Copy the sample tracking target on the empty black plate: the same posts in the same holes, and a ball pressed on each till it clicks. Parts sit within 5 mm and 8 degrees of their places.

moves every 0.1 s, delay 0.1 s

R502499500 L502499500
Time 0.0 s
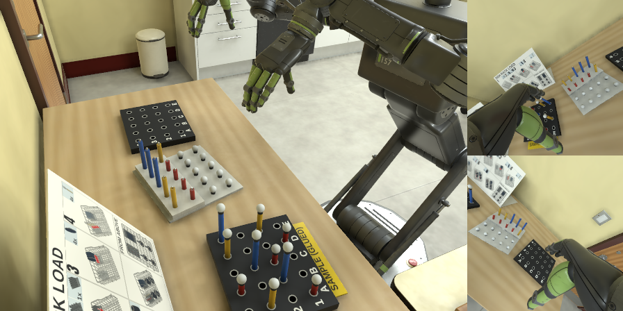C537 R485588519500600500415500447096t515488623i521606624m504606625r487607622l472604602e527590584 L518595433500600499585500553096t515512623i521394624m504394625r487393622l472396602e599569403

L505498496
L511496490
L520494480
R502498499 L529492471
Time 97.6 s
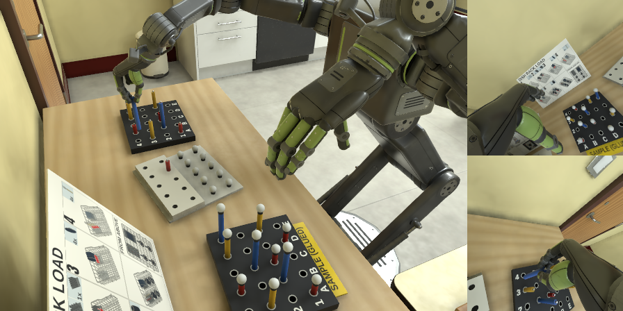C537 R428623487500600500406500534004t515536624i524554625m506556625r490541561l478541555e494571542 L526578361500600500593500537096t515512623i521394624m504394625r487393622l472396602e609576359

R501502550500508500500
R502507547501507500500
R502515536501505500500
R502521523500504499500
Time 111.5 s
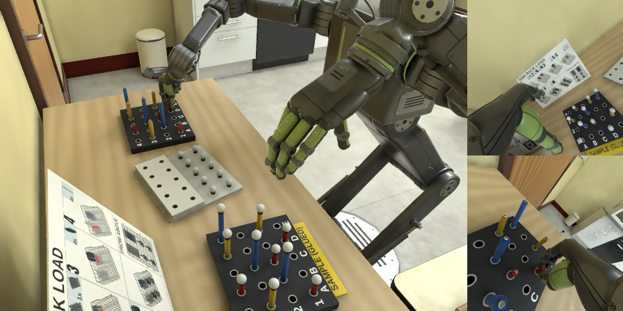C537 R444654530500600500447500585005t514536624i524556625m506557625r490541561l479541555e498582569 L526578362500600500593500537096t515512623i521394624m504394625r487393622l472396602e608576359

R501495501t500496500i500504500m500505500
R501489501t500490500i501511500m500511500r500500501l500500501
R501482500t501492500i500510500r500500502l500499502
R505479495500499500500r500499503l500498503
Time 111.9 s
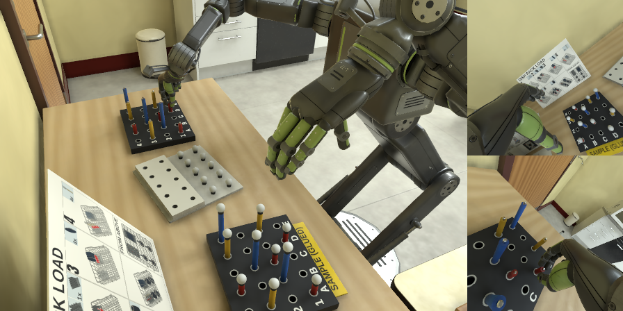C537 R444651530499600500447500585018t514530624i525563625m506564625r490541561l478541556e499580569 L526578362500600500593500537096t515512623i521394624m504394625r487393622l472396602e608576359

R511480488500497500500r500499503l501499503
R520486476500495499500r500500502l500500502
R527492465500492499500r500500502
R530496459500490500500l500500501
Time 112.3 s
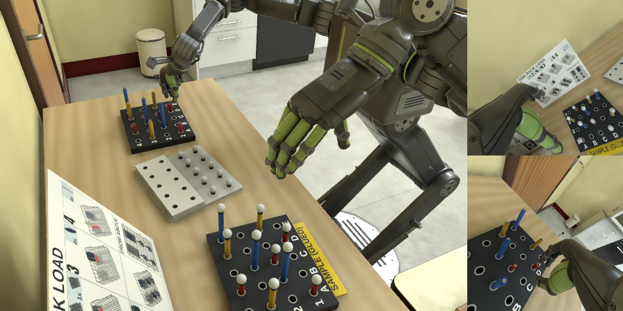C537 R449645524500600500443500582026t515527624i524568625m506568626r490540565l479539559e499577568 L526578362500600500593500537096t515512623i521394624m504394625r487393622l472396602e608576359

R529498456500488500500
R524499453500487500500
R518499450499487500500
R510499449499486499500e493497461
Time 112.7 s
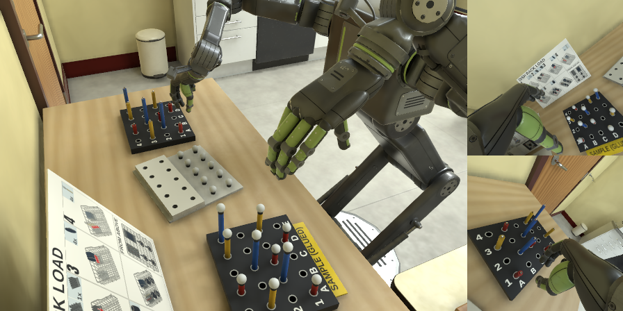C537 R460644505499600501430499572026t515526624i524568625m506568626r490540566l478539560e495577559 L526578361500600500593500537096t515512623i521394624m504394625r487393622l472396602e608576359

R502500448500486499500
R496502448500488500500
R493506451499489500500
R494514461499491500500
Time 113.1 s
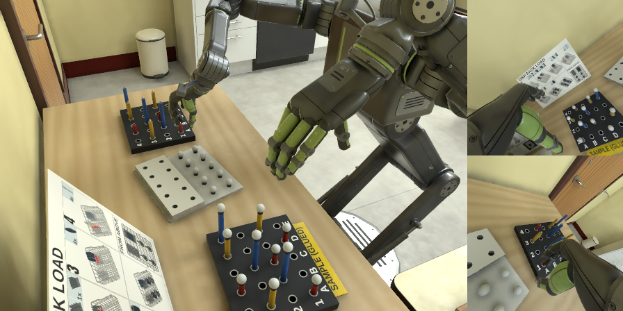C537 R462645479500600501417500555026t515526624i524568625m506568626r490540566l478539560e493577537 L526578361500600500593500537096t515512623i521394624m504394625r487393622l472396602e608576359

R496520472499493501500
R498520485499495501500
R499515496
R500509501
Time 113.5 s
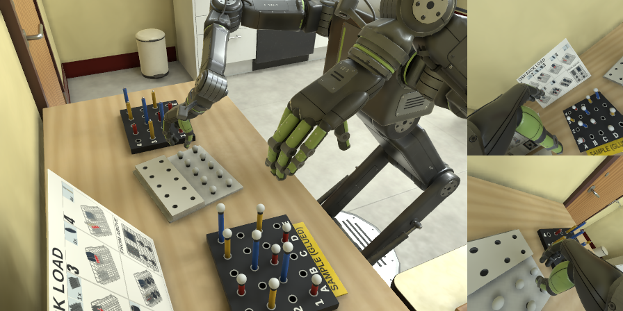C537 R460653468500600501412500547026t515526624i524568625m506568626r490540566l478539560e493582529 L526578361500600500593500537096t515512623i521394624m504394625r487393622l472396602e608576359

R500504501
R500502501
hold
hold
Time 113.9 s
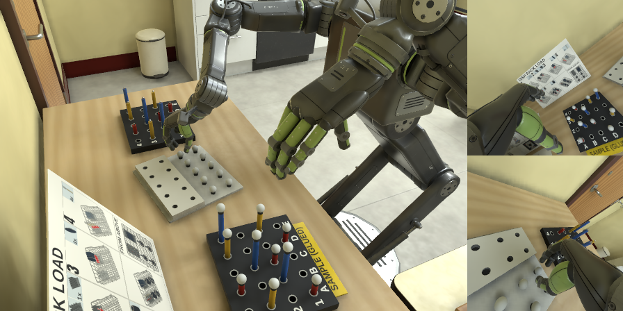C537 R460655469500600500412500547026t515526624i524568625m506568626r490540566l478539560e493583529 L526578361500600500593500537096t515512623i521394624m504394625r487393622l472396602e608576359

hold
hold
hold
R501499502
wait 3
R500504502
R500510502
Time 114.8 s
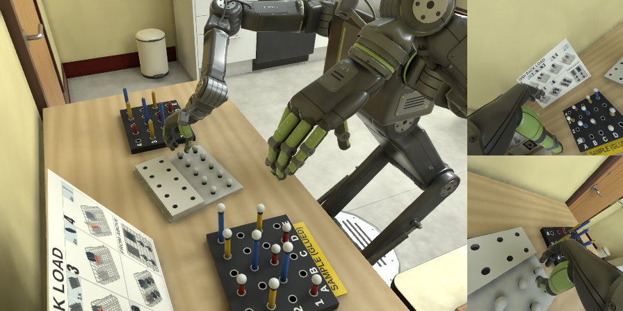C537 R460655469500600500412500547026t515526624i524568625m506568626r490540566l478539560e493583529 L526578361500600500593500537096t515512623i521394624m504394625r487393622l472396602e608576359

R500513501
R500511501
R501508501
R501505501
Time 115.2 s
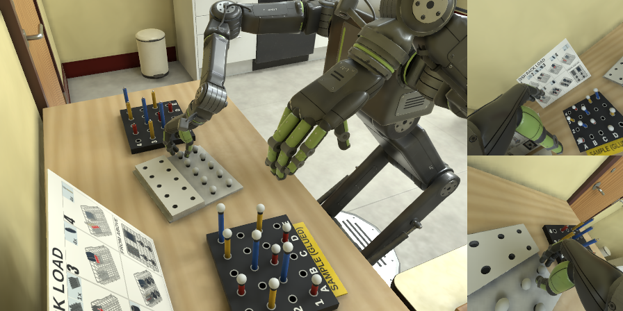C537 R459660469500600500412500547026t515526624i524568625m506568626r490540566l478539560e493586528 L526578361500600500593500537096t515512623i521394624m504394625r487393622l472396602e608576359

hold
hold
hold
Rt500505500i500495500m501495500
R500500501
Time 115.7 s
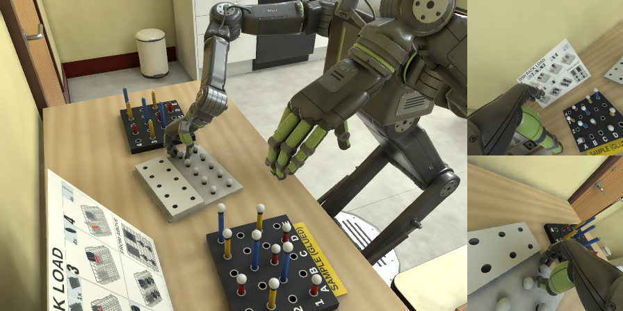C537 R459661469500600500412500547026t515526624i524567625m506568626r490540566l478539560e493587528 L526578361500600500593500537096t515512623i521394624m504394625r487393622l472396602e608576359

Ri499495500m500494500
Rt500504500i499495500m500494500
Rt500504500i500495500m500494500
Rt500504500i500495500m500495500
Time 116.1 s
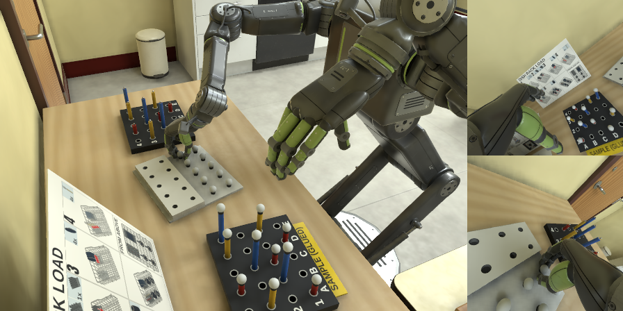C537 R459662469500600500412500547013t515532624i523561625m506560626r490540566l478539560e493587528 L526578361500600500593500537096t515512623i521394624m504394625r487393622l472396602e608576359

Rt500504500i500496500
Rt500502499i500499499m500498499
Rt501507498i499498499m500496498r500500498l501500498
Rt501508497i499497498r500500497
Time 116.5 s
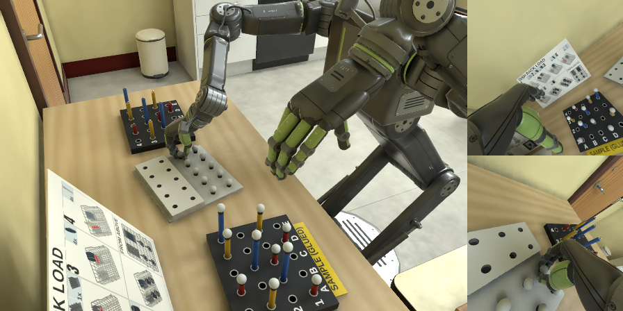C537 R459662469500600500412500547009t515534624i524558625m507558626r490540566l478539559e493587528 L526578361500600500593500537096t515512623i521394624m504394625r487393622l472396602e608576359

Rt501508498i499496499m499495498l501500497
Rt500507498r500500497
R501494502t500505498i500497499r500500497l501500497
R501484502t500504499m500497498
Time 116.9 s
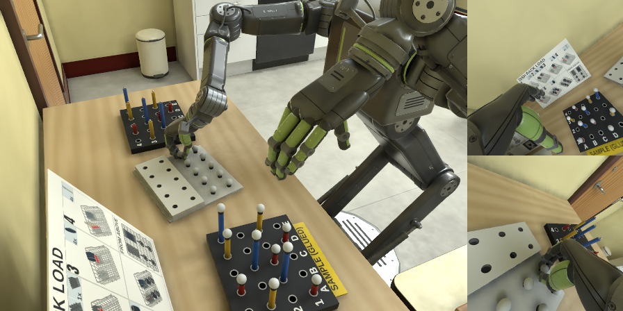C537 R459661469500600500412500547006t515536624i523557625m506557625r490540562l479539556e493587528 L526578361500600500593500537096t515512623i521394624m504394625r487393622l472396602e608576359

R498472508r500500497l500500498
R496463518t499504499i499498500m500497499r500501498l500501498
R492460530
R490464539
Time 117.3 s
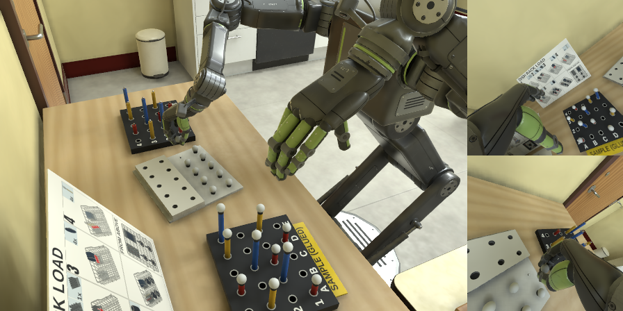C537 R458647476499600500412499547005t515536624i523557625m506556625r490540559l479540553e493578537 L526578361500600500593500537096t515512623i521394624m504394625r487393622l472396602e608576359

R487469545
R484472547t500504499r500501499l500501500
R481473546i500498499
R478473544t500505499l500501499
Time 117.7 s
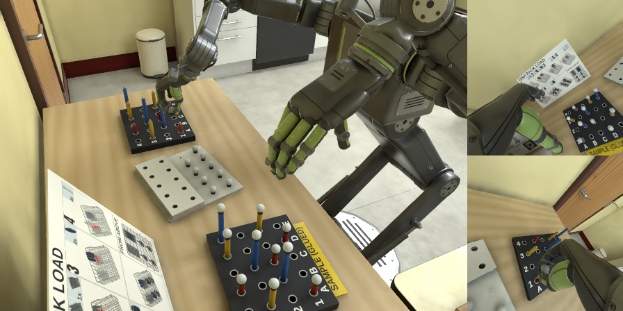C537 R451635495500600500412500547005t515536624i523556625m506556625r490541558l478541553e496572556 L526578362500600500593500537096t515512623i521394624m504394625r487393622l472396602e608576359

R477477541t500506499i500497499m500497499r499501499
R477484537
R480497531m500496498
R484514524
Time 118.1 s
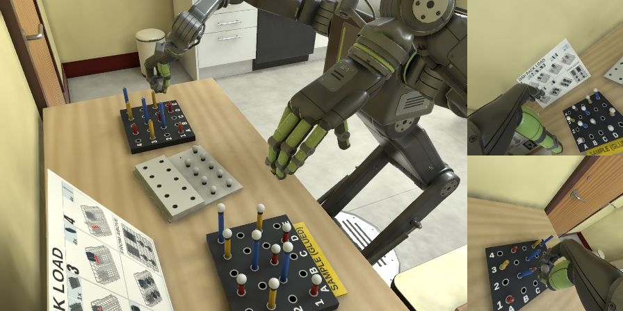C537 R442628509500600500412500547005t515536624i524556625m506556625r490542558l478542552e498571565 L526578362500600500593500537096t515512623i521394624m504394625r487393622l472396602e608576359

R490530517
R494540511e498514501
R498537506
R500526503
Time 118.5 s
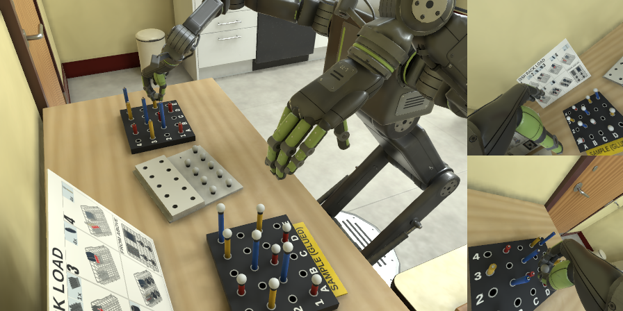C537 R438642515500600500412500547005t515536624i524556625m506556625r490542558l478542552e499575568 L526578362500600500593500537096t515512623i521394624m504394625r487393622l472396602e608576359

R501515501
R501507500
R501503500
hold
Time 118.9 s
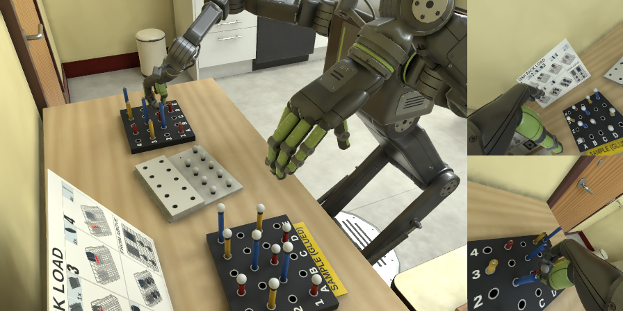C537 R437648515500600500412500547005t515536624i524556625m506556625r490542558l478542552e498579568 L526578362500600500593500537096t515512623i521394624m504394625r487393622l472396602e608576359

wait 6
R501500501
R502502501
R502504501
R502503502t500506498m500497499r500501499
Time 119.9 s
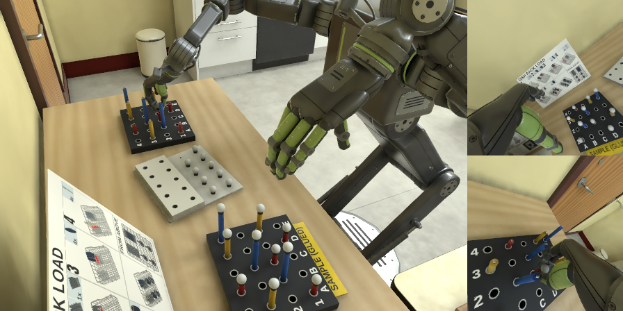C537 R438649515500600500412500547005t515536624i524556625m506556625r490542558l478542552e498579567 L526578362500600500593500537096t515512623i521394624m504394625r487393622l472396602e608576359

R501502502
hold
R500501501
R500501501
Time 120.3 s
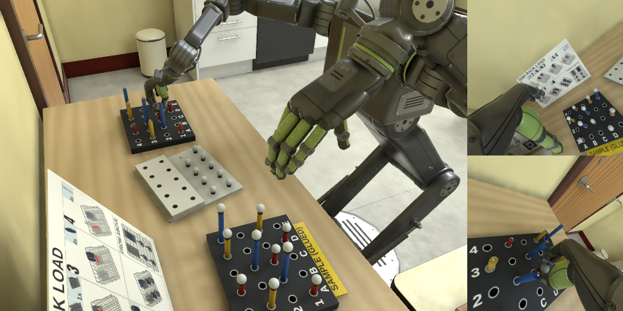C537 R438650516500600500412500547004t515537624i524556625m506556625r490543557l478542552e498580568 L526578362500600500593500537096t515512623i521394624m504394625r487393622l472396602e608576359

R501501501i499497499
R501500500l500500499
hold
Rt500506498
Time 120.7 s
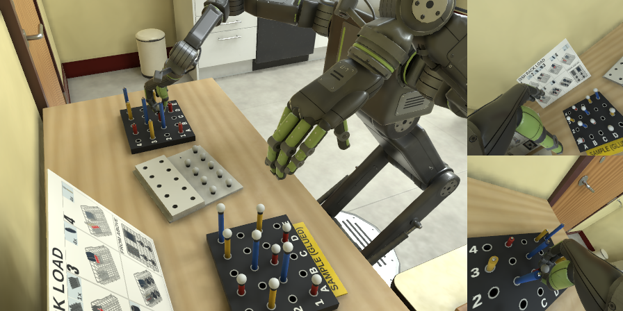C537 R438651516500600500412500547004t515537624i523556625m506556625r490543557l478542552e498580568 L526578362500600500593500537096t515512623i521394624m504394625r487393622l472396602e608576359

R501499501r500500499
Rt500504499i500498499m500497499
R501500501t500501500i500499500m500499500r500501500
Rt500498500i500502500m500502500r500500501
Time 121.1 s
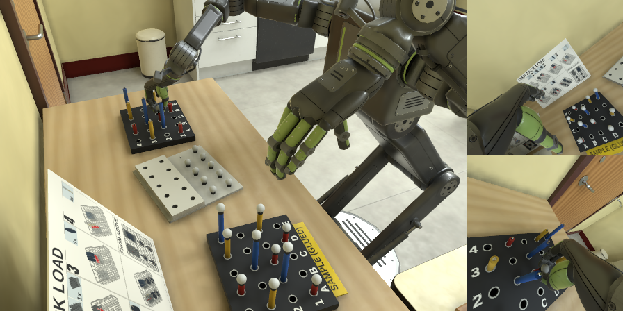C537 R438651516500600500412500547005t514536624i524556625m506556625r490543556l478542551e498580568 L526578362500600500593500537096t515512623i521394624m504394625r487393622l472396602e608576359

R501500500t500496500i500504500m500504500
Rt500493500i500507500m500508500r500499501l500500501
R502497499t500491500i500510500m500510500r500498503l500499504
R502494499t501494500i500507500r500499503l500499503
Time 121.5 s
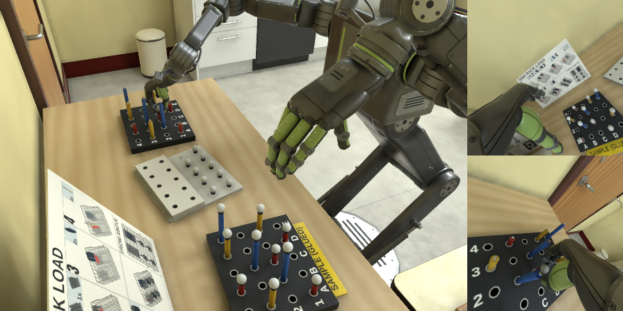C537 R438651516500600500412500547015t514531624i524561625m506562626r490542557l478541552e498580567 L526578362500600500593500537096t515512623i521394624m504394625r487393622l472396602e608576359

R501490500m500504500r500497504l501498505
R500488501r500499506l501500503
R500488501
R501490501l500500502
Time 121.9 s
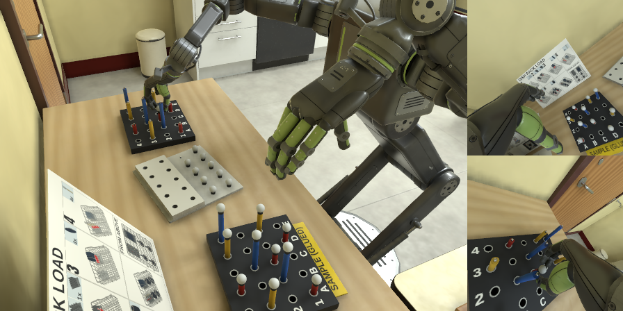C537 R438648515500600500412500547025t515527624i524567625m506568625r490540562l478540556e498579568 L526578362500600500593500537096t515512623i521394624m504394625r487393622l472396602e608576359

Rr500500502
Rr500500501
Rl501500501
hold
Rt500504501i500497501m500495500l501499501
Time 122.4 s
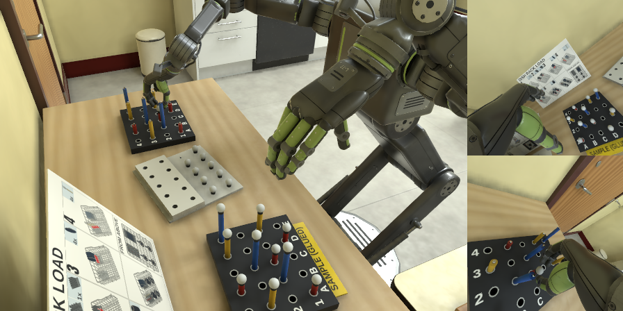C537 R438646515500600500412500547026t515526624i524567625m506568625r490540566l479540559e498578568 L526578362500600500593500537096t515512623i521394624m504394625r487393622l472396602e608576359

R500498501
R500497501t500504500i500496500m500495500
Rt500506500i500493500m500494500
Rt500506500m500495500
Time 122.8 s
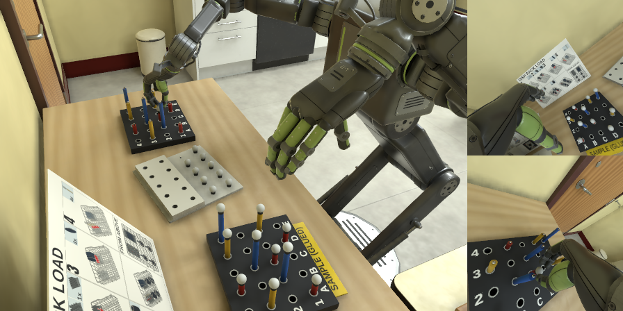C537 R438645515500600500412500547017t515530625i524563626m506562626r490540566l479539559e498578568 L526578362500600500593500537096t515512623i521394624m504394625r487393622l472396602e608576359

Rt500505500i500494500m500494500
R501500501t500502499i500497499m500498499
R501501501t500508497i499495498m500496498r500500499l500500499
R501503501t500502499i500499499m500499499r500501500l500501500
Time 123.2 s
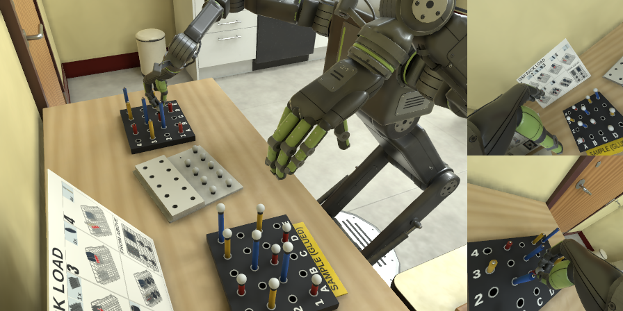C537 R438646516500600500412500547004t515537624i524556625m506556625r490540566l479539559e498578568 L526578362500600500593500537096t515512623i521394624m504394625r487393622l472396602e608576359

R501504501t500506498i500497499m500497499r500500499l500500499
R501505500t501509497i499496499m500495498r500500497l500500498
R501507500t500504499i500498500m500498500r500500497
R501508501r500500497l500500498
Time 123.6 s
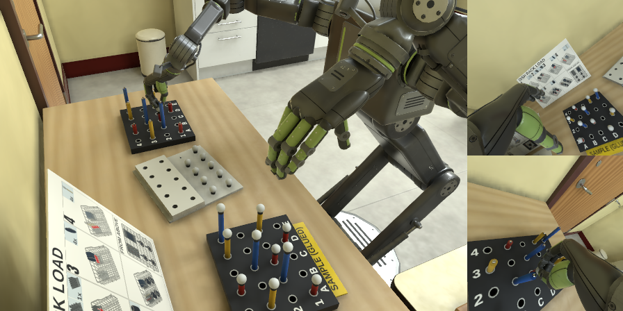C537 R438647515499600500412499547000t516541623i523553624m506555624r490540564l479539557e498579568 L526578362500600500593500537096t515512623i521394624m504394625r487393622l472396602e608576359

Rr500501498l500501498
Rr500501498
R502507501
hold
R502504501t500502500i499500500
